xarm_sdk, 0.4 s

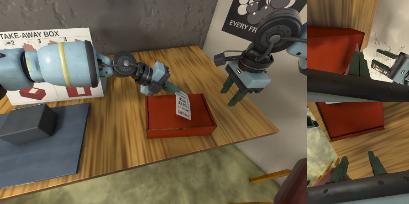R 510 -256 147, 2 1 -100, 100 7 2, 48. L 554 -83 134, 5 -84 -54, 3 -54 84, 0. Base. Head 0 50. Camera 226 0 458, 64 0 -77, 0 -100 0
right.set_servo_cartesian([510.5, -256.4, 147.2, 179.0, -0.4, 93.9])
right.set_gripper_position(370)
left.set_servo_cartesian([554.3, -83.5, 134.3, 122.7, 0.0, 3.4])
left.set_gripper_position(0)
base.move(0.0, 0.0, 0.0)
head.move(0.0, 50.1)

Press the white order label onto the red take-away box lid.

right.set_servo_cartesian([493.8, -165.2, 122.5, 179.5, -0.9, 93.9])
left.set_servo_cartesian([555.0, -85.0, 101.6, 122.7, 0.0, 3.5])
base.move(-0.2, -0.2, 0.0)
